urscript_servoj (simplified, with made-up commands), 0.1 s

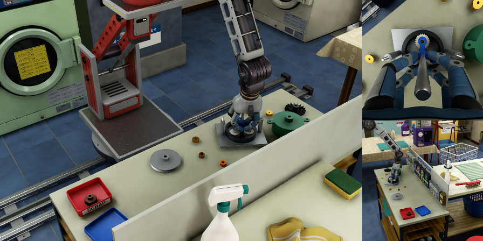R joints 1 74 72 9 45 -67, 795 20 67, -18 11 -98, 50 87 0, 18, tips 18 -16 147, 18 18 147, -18 8 144, -18 -9 144. Torso joints 565. Base. Camera 1548 -766 911, -65 45 -61, 57 82 0
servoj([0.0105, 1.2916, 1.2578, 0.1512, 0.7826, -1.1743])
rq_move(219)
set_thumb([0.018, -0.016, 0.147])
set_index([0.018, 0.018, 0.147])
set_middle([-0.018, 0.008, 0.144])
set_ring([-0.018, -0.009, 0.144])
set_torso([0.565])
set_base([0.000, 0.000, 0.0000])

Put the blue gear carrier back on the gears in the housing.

servoj([0.0105, 1.3016, 1.2509, 0.1518, 0.7792, -1.1749])
rq_move(249)
set_thumb([0.018, -0.010, 0.145])
set_index([0.018, 0.010, 0.144])
